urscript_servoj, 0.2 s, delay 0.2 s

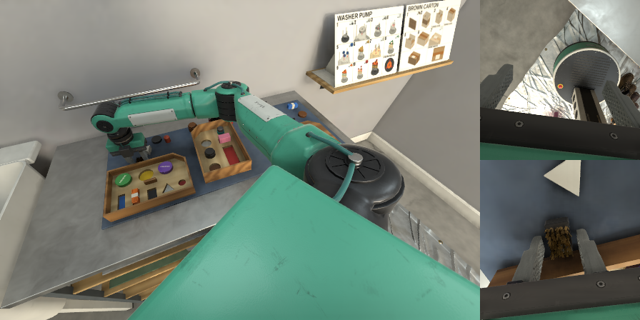R joints 77 27 -85 77 79 -88 85, 673 -152 33, 0 -1 -100, -56 -83 0, 41. L joints 101 62 -69 116 110 -115 60, 447 306 345, 0 0 -100, 0 -100 0, 110. Torso joints 575. Base. Head -50 50. Camera 91 -68 566, 42 -48 -77, -76 -64 -1
servoj([1.3524, 0.4722, -1.4833, 1.3522, 1.3762, -1.5277, 1.4759]) # right
rq_move(161) # right
servoj([1.7672, 1.0772, -1.2030, 2.0247, 1.9237, -2.0022, 1.0458]) # left
rq_move(0) # left
set_torso([0.575])
set_base([0.000, 0.000, 0.0000])
set_head([-0.8701, 0.8747])

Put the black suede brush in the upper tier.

servoj([1.3532, 0.4710, -1.4826, 1.3506, 1.3763, -1.5282, 1.4756]) # right
rq_move(220) # right
set_base([0.000, 0.000, 0.0002])
